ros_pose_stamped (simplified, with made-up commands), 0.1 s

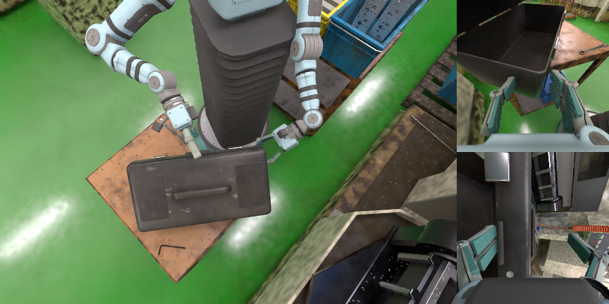R 449 -332 1042, 92 9 -39, 40 -11 91, 120. L 463 -122 852, 5 -86 -51, -100 -6 0, 64. Camera 683 -351 1670, -32 15 -94, 39 92 1
right_pose: {position: {x: 0.4492, y: -0.3315, z: 1.0424}, orientation: {x: 0.603, y: 0.575, z: 0.436, w: 0.341}}
right_gripper: {position: 0.1200}
left_pose: {position: {x: 0.4632, y: -0.1217, z: 0.8516}, orientation: {x: 0.634, y: -0.596, z: 0.360, w: 0.337}}
left_gripper: {position: 0.0636}

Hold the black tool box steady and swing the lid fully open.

right_pose: {position: {x: 0.4672, y: -0.3364, z: 1.0601}, orientation: {x: 0.620, y: 0.577, z: 0.419, w: 0.328}}
left_pose: {position: {x: 0.4643, y: -0.1215, z: 0.8514}, orientation: {x: 0.634, y: -0.596, z: 0.359, w: 0.337}}
left_gripper: {position: 0.0587}
